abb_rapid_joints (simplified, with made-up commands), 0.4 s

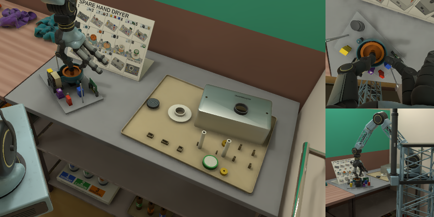R joints -71 35 -16 109 8 37 90, 405 519 962, 6 -4 -100, 77 -64 7, 24, tips 0 -23 174, 30 125 157, 0 24 178, -30 122 159. Torso joints 552. Base. Camera 196 -561 1823, 37 59 -72, 89 -44 9
MoveAbsJ [-70.8,35.1,-16.2,109.2,8.5,37.4,90.4], v10, fine, tool0;
g_MoveTo 24.0;
Set_thumb [0.0,-22.8,173.9];
Set_index [30.3,124.6,157.1];
Set_middle [0.0,24.5,178.2];
Set_ring [-30.3,122.3,159.2];
Set_torso [551.6];
Set_base [0.0,0.0,0.0];

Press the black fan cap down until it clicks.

MoveAbsJ [-73.1,33.1,-18.5,108.8,6.3,40.4,92.5], v80, fine, tool0;
g_MoveTo 34.4;
Set_thumb [0.0,-31.6,178.4];
Set_index [30.3,124.6,157.2];
Set_middle [0.0,24.4,178.3];
Set_ring [-30.3,125.7,155.7];
Set_base [0.2,0.0,-0.1];
